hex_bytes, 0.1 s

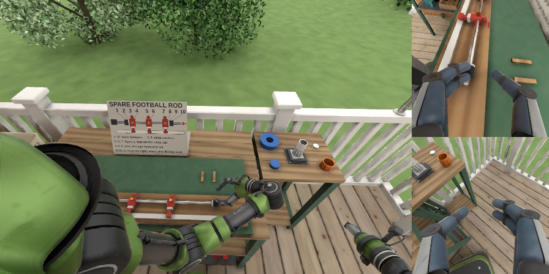R 513 652 175, 52 70 49, 69 0 -72, 42, tips 0 -30 145, 12 29 147, -12 29 146. L 59 758 365, -78 63 -1, -1 0 100, 36, tips 0 27 145, 12 -26 146, -12 -26 147. Base. Head 29 47. Camera 837, 0 73 68, 100 0 0

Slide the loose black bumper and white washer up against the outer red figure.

800800800800800800A9780080080080080080080080080087580B8908337E17DCB6C800800800800800800800800800800800800800800
